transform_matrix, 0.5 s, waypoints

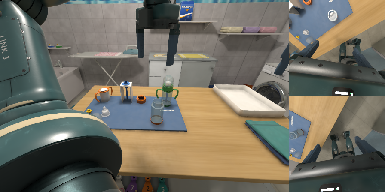R 416 -3 368, 0 0 -100, 0 -100 0, 110. L 346 316 356, 0 0 -100, 0 -100 0, 110. Base. Head 49 31. Camera 89 67 432, 57 65 -51, 75 -66 0
right matrix: 1.000 0.000 0.000 0.416 0.000 -1.000 0.002 -0.003 0.000 -0.002 -1.000 0.368; gripper: 0.110
left matrix: 1.000 0.000 0.000 0.346 0.000 -1.000 0.000 0.316 0.000 0.000 -1.000 0.356; gripper: 0.110
base: 0.000 0.000 0.000
head: 0.851 0.540

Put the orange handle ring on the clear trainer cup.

right matrix: 1.000 0.000 0.000 0.417 0.000 -1.000 0.001 -0.003 0.000 -0.001 -1.000 0.368
left matrix: 1.000 0.000 0.000 0.345 0.000 -1.000 0.000 0.317 0.000 0.000 -1.000 0.356
base: 0.002 0.004 -0.013
